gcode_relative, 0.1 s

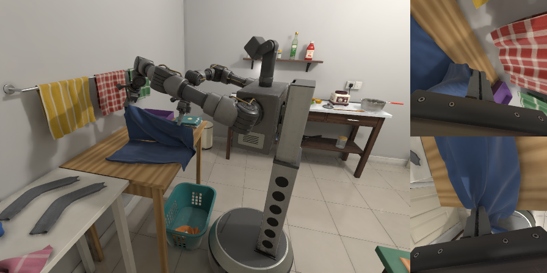R 506 68 278, 3 46 -89, 30 -85 -43, 3. L 809 173 377, 61 0 -79, 67 -54 51, 2. Base. Camera -133 992 714, 41 -81 -42, -89 -46 2

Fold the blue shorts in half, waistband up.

T1 G91 G1 X-3.0 Y7.7 Z-3.3 A-0.6 B-0.7 C0.6 S5.0
T2 G91 G1 X-2.4 Y13.3 Z-5.9 A-0.7 B0.3 C1.7 S0.0
